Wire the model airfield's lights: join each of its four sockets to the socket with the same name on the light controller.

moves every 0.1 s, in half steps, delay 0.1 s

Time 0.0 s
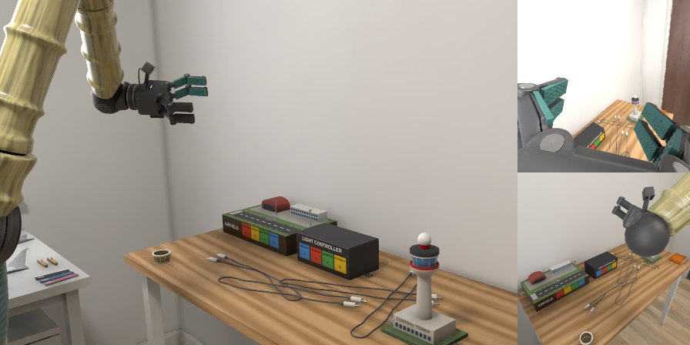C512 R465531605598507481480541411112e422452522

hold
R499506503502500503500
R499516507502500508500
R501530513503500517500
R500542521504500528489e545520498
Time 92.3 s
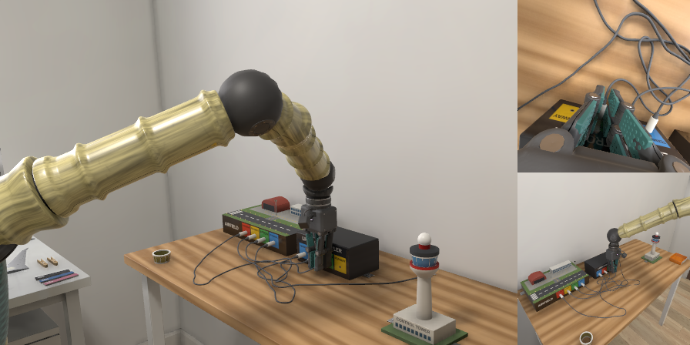C512 R533638611500600500439500579024e495525510

R500498500
R500496500
R496486498
R493472495
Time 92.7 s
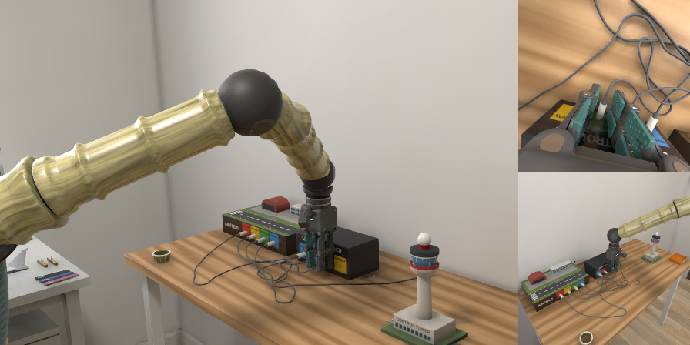C512 R533637611500600500439500579024e495524510

R492452493
R492438491500502500520e491472475
R496426489500506500500e490470471
R512432481500508500500e491476473
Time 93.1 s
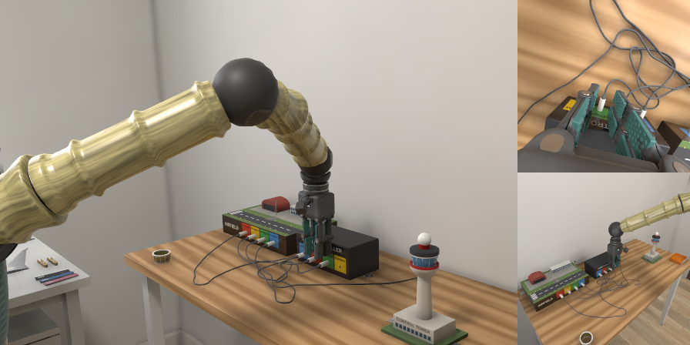C512 R532625609500600501440500580044e493518505

R542452473500510500500e497490479
R571478471498512501500e505510488
R590496476498514501500e511524503
R600504482500514500500e512530516
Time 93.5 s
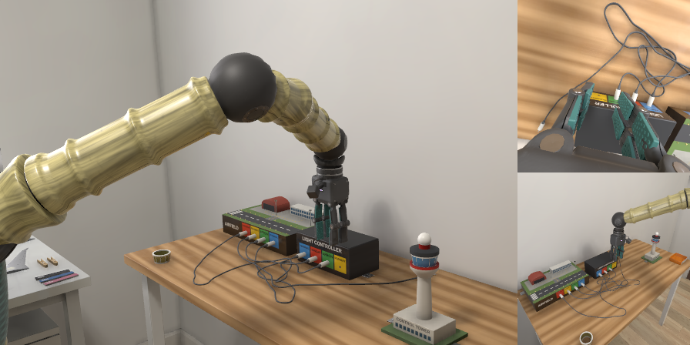C512 R545619603500600500448500585044e494519502

R602502485499514498500e512532525
R603502487499512498500
R604502489501512497500
R601506488501514497500
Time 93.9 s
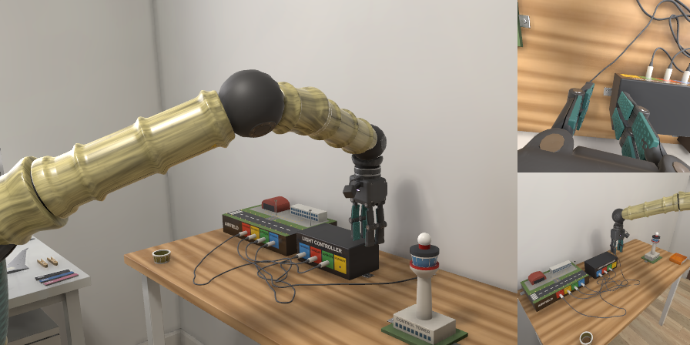C512 R571619600500600501457499590044e496527509

R598506490499514498500
R593512489499512498500e509558557
R583526492501512497500e509566552
R569542493501514497500e505568550
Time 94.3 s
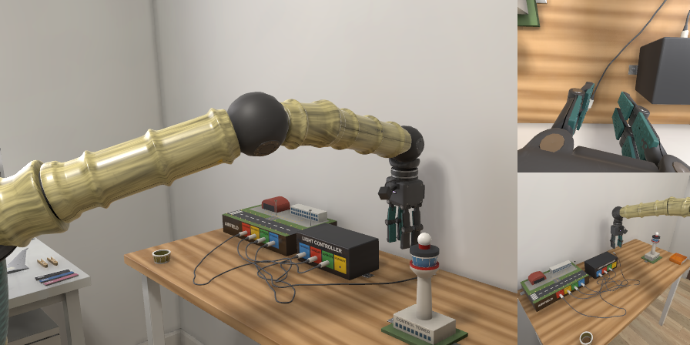C512 R588622598499600501465499594044e498539520

R548554496499512498500e502564545
R528554500499508498500
R512542500501506497500
R503526501
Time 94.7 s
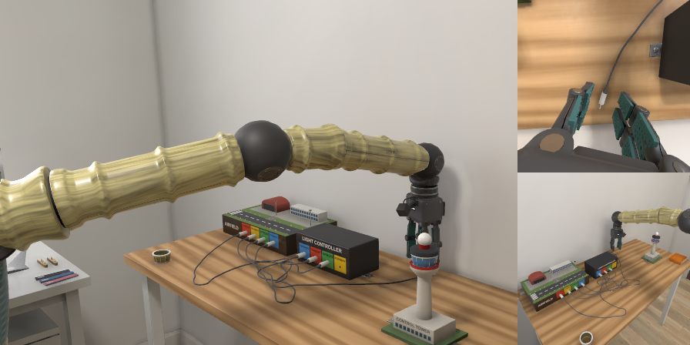C512 R595633597500600501472499596044e499550528

hold
R497502502499500498500
hold
hold
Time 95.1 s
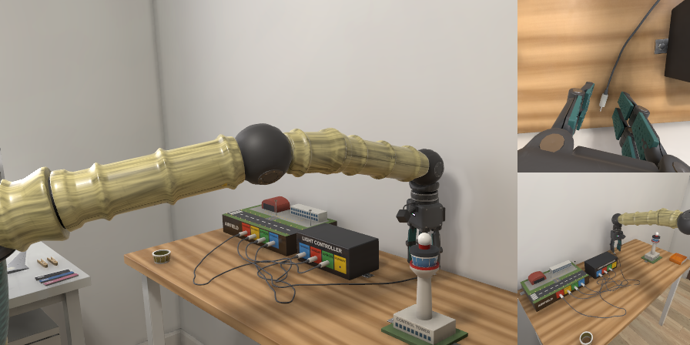C512 R595635597501600500472500596044e499551527

hold
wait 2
R499498503
hold
hold
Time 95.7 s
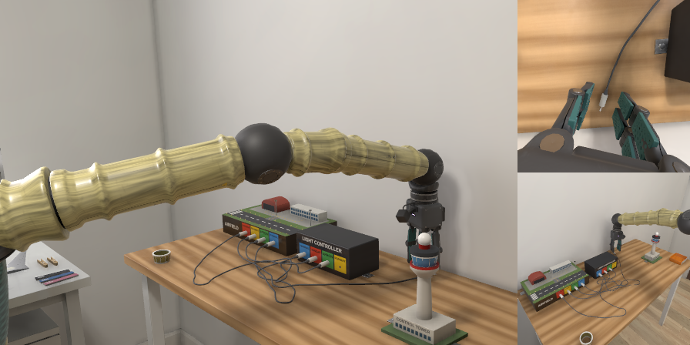C512 R595635597501600501472500596044e499551528

hold
R496506500500498500475
R493514499
R493522499
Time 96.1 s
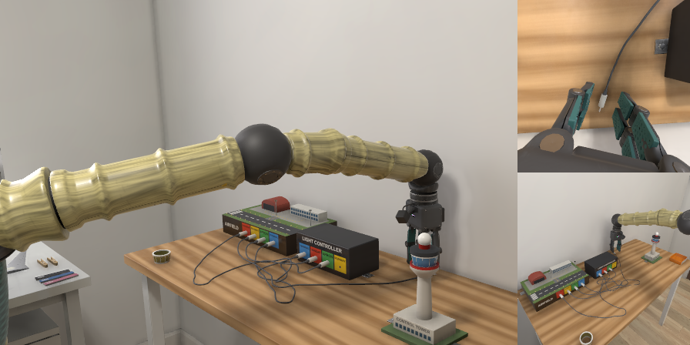C512 R594636597501600500471500596044e499551527

R496522500
R496524500
R497522502
R498518501
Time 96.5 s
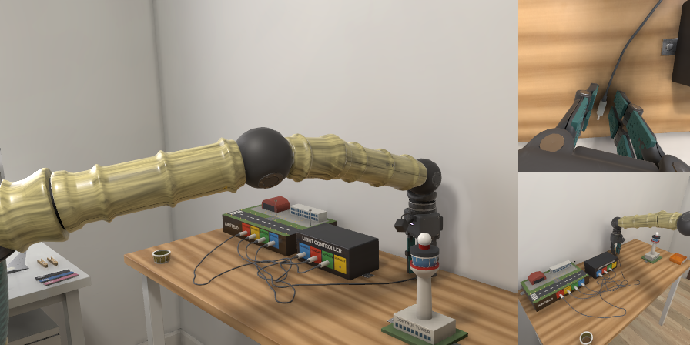C512 R594642597501600500471500596019e499553528

R498512501
R498508501
hold
hold
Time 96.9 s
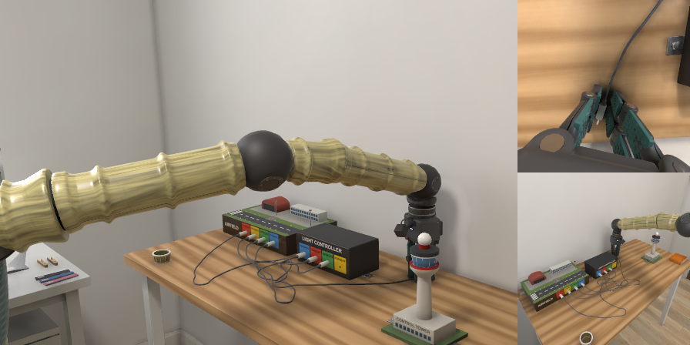C512 R594643597501600500471500596019e499554528

hold
R497502499500500500481
hold
hold
hold
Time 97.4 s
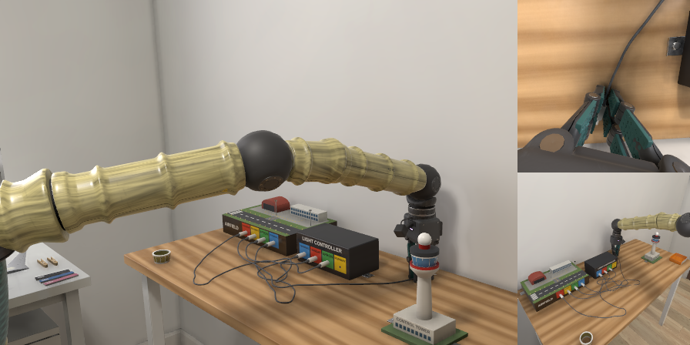C512 R594644597501600500471500596011e499554528

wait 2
R498494501
R498486501
R496470500
R487458498
R468454496e503452461
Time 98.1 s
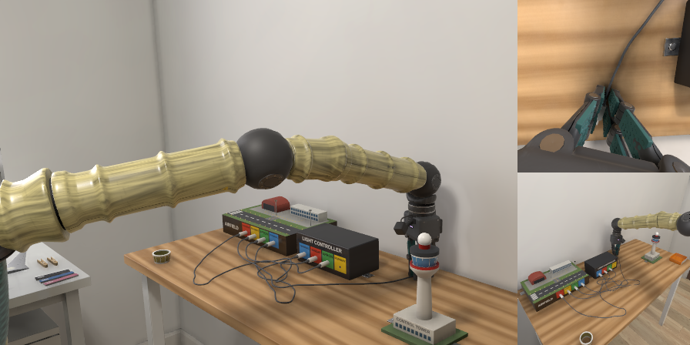C512 R593640597501600500471500596011e499550526

R447458491e502440439
R426466487
R410474484
R398484482
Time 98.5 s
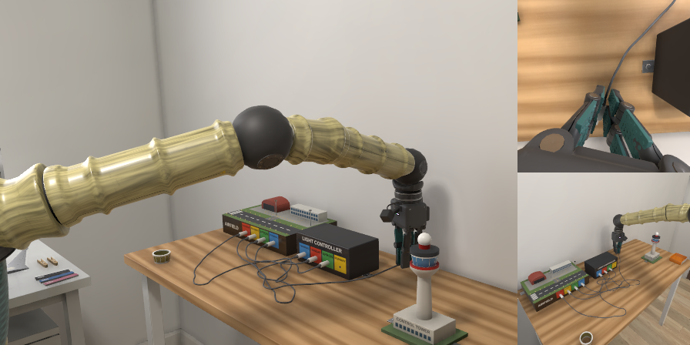C512 R578632594502600501471500596011e498535511

R392490481499498503500
R390494480499494503500e489456433
R389496483499486503500e489466437
R391498486499472503500e491474443
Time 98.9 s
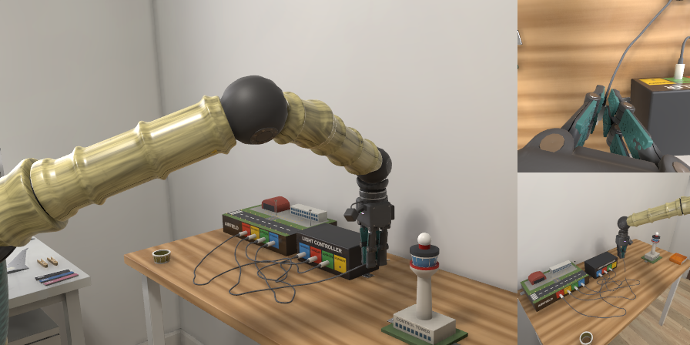C512 R555631590501600501467500594011e496524496

R395498493498462501500e490478455
R403500504498462501500e493484472
R415504516501466502500
R442518528501476502500
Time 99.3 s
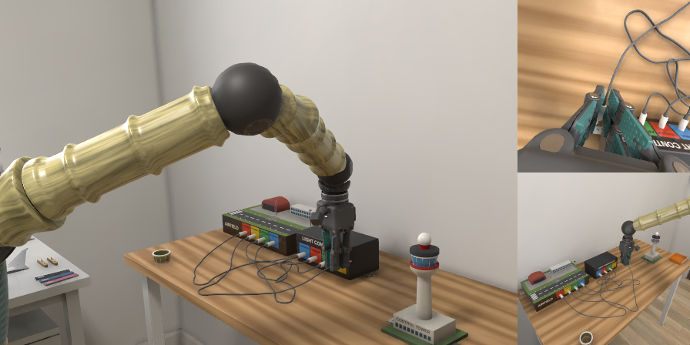C512 R537630590501600501445500584011e494520489

R472532532
R498534529
R515526522500498500500
R517514513
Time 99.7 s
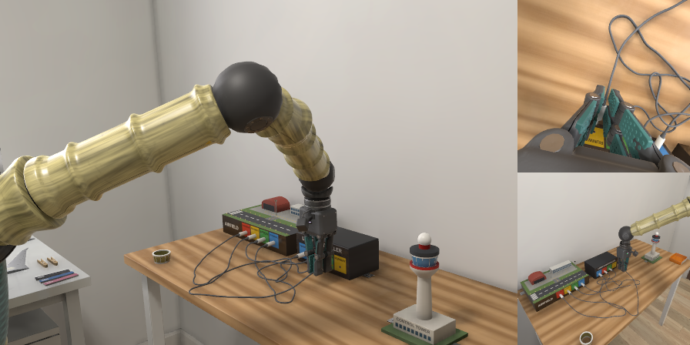C512 R532637596500600500439500579011e495522497

R510506510
hold
hold
hold
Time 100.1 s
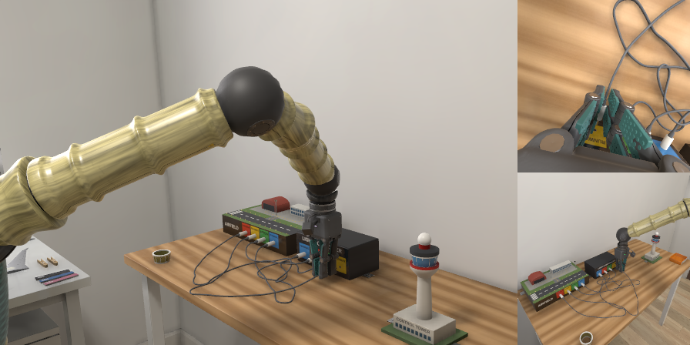C512 R534638598501600501439500579011e495523498

hold
R502500503
R506500506500502500500e503510505
R507500508
R507502508
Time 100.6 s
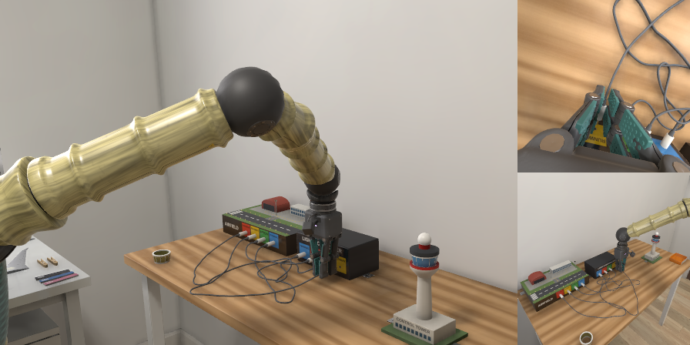C512 R535638599500600501439500579011e496524499

R507500508
R507500508
R508498507
R508498507
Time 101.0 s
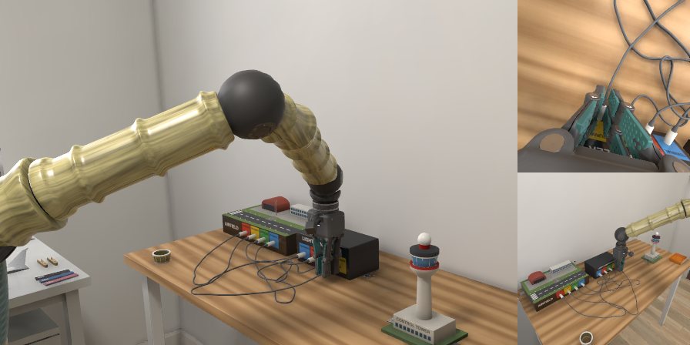C512 R537638600500600501439500580011e496525501

R507500508
R508500509500500500500
R510500510
R510500510
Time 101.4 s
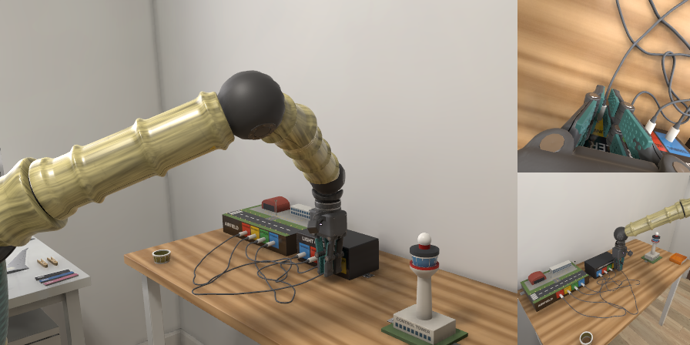C512 R539638601500600500439500580011e496525503

R513500511
R514500513
R515500514
R514500513
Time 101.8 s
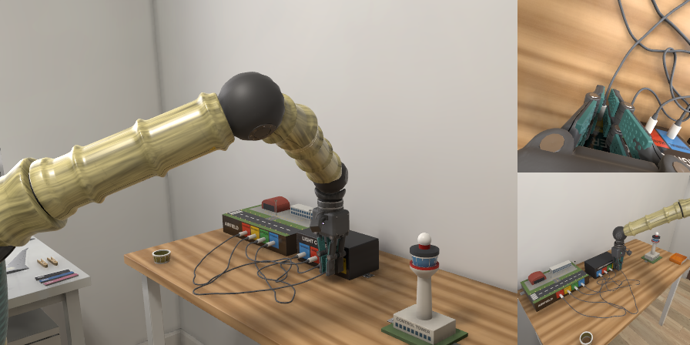C512 R540638602499600500439500580011e496526504

R518500515
R501502502502500499500
hold
hold
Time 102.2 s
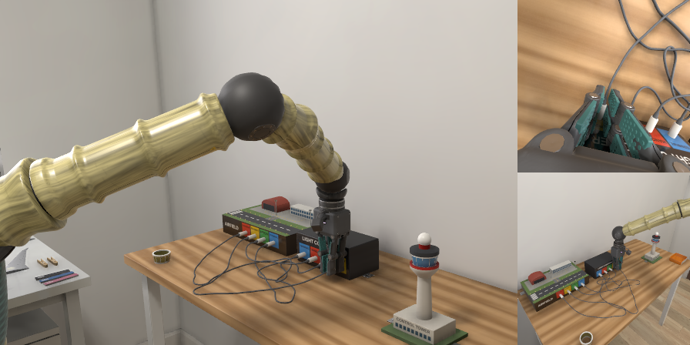C512 R540638602499600500439500580011e496525504

hold
R498500504
hold
hold
R496500500501500497500
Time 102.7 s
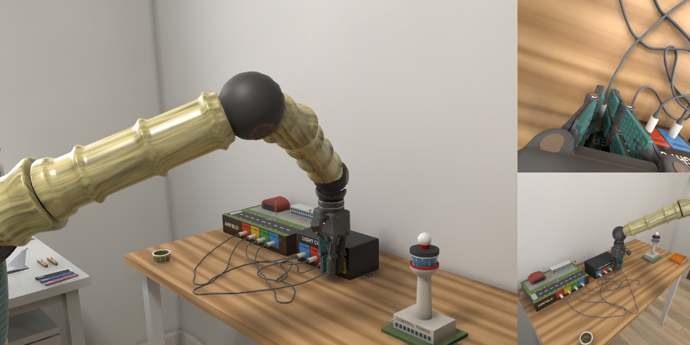C512 R540638602499600500439500580011e496526504

hold
R496500500500498500500
hold
hold
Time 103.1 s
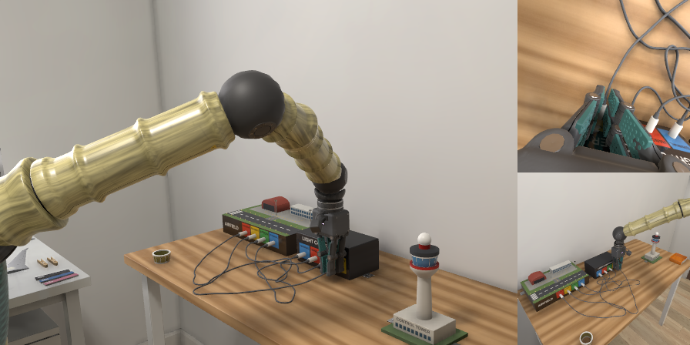C512 R540638602500600500439500579011e496525504

R494498501500500500514
hold
hold
hold
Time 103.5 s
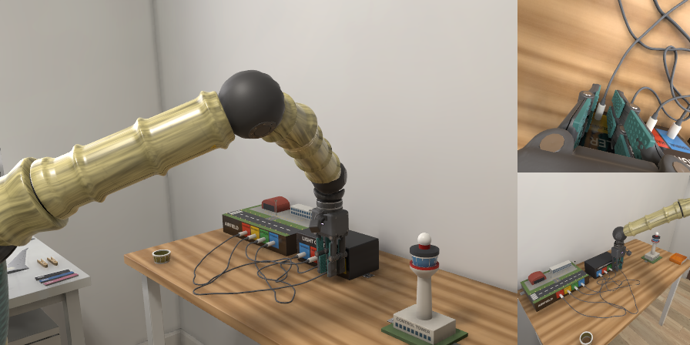C512 R539638602501600500439500580025e496525504

hold
R499492498
R496480498
R493460495
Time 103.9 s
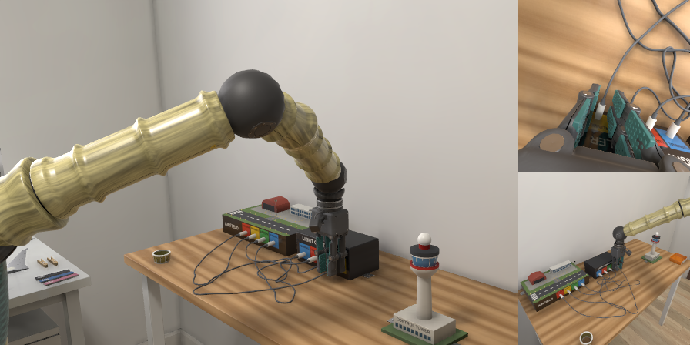C512 R539636602500600500439500579025e495524503

R489444493500500500503e493478476
R484440488
R481446488501500497503
R480452486504500491500
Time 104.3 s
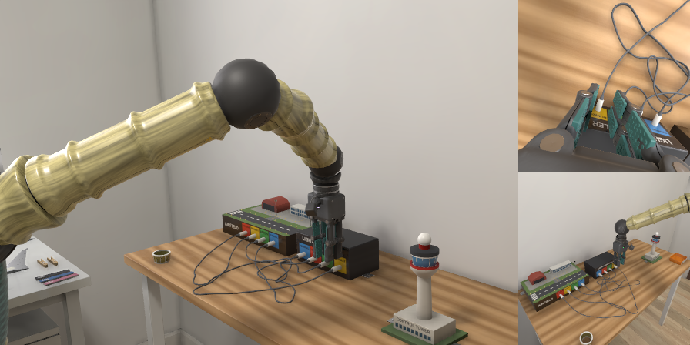C512 R536624599502600501439500580031e493518497

R478456485510500485527
R476458482513500479500e480466437
R476462482516500472540e477466435
R474466483517500469527e473464437
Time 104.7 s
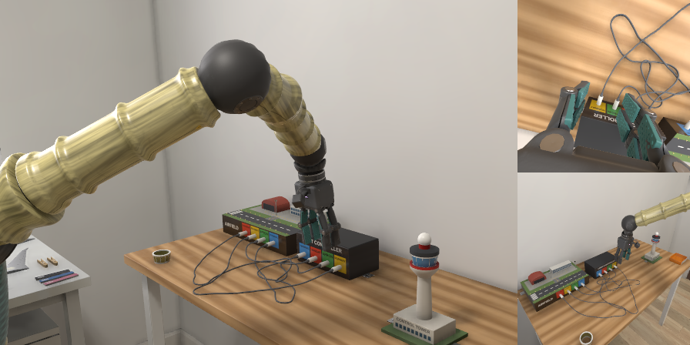C512 R531615595520597512440502580080e489510485

R471468482517500469540
R470468480518500471527
R469468478518500471500
R470468476518500471500e475480445
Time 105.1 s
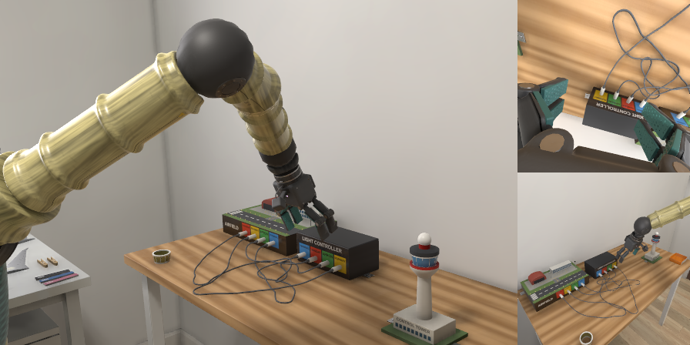C512 R526609591538589523440504580112e482503473

R468468477517500469500e481492442
R466468476517500469500e488506438
R465466474518500471500
R461462472516500472500
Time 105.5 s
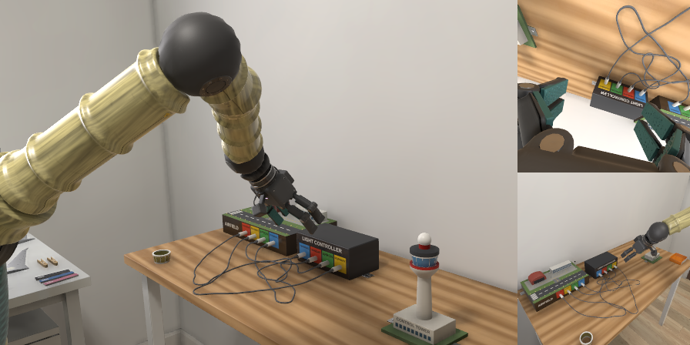C512 R517601585558573536441507581112e479504459

R460460470514500476500
R466466476509500483500
R477478483505500493500
R489490493502500496500
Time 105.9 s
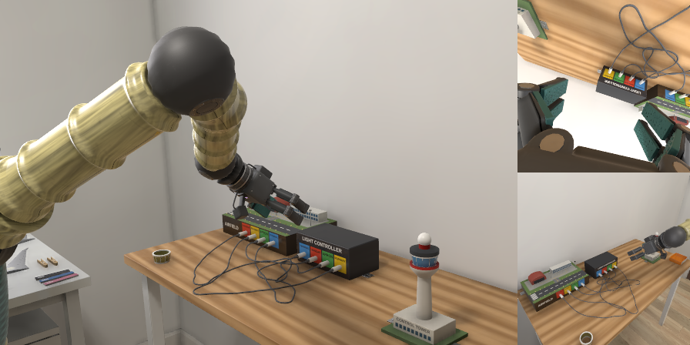C512 R511595581565565540442508581112e477508448

hold
hold
hold
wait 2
R500500500
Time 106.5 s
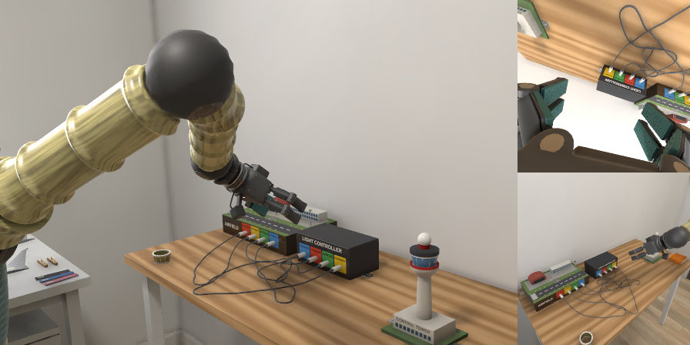C512 R511595580565564541442508581112e477508447

R499500498
R499500498
hold
hold
hold
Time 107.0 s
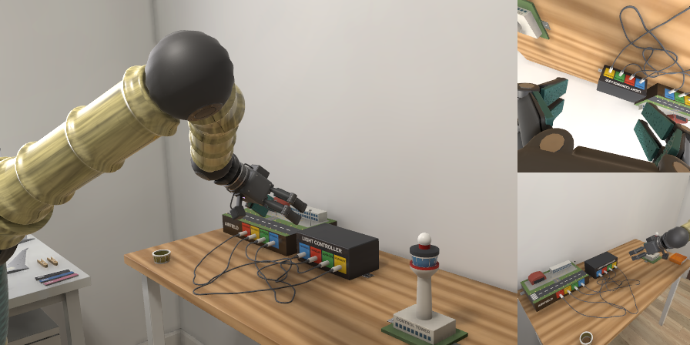C512 R511595580565564541442508581112e477509447

hold
hold
hold
hold
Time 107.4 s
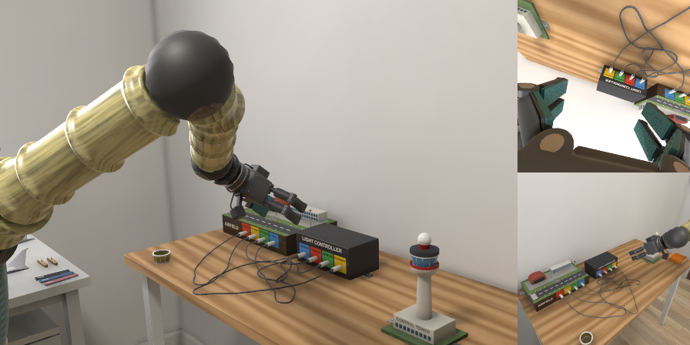C512 R511595580565564541442508581112e477509447

hold
hold
hold
hold
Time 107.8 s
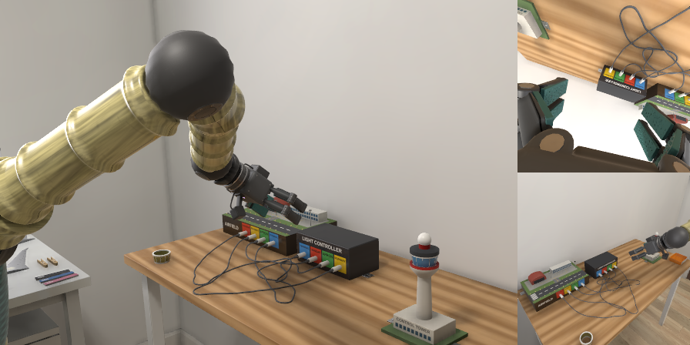C512 R511595580565564541442508581112e477509447

done
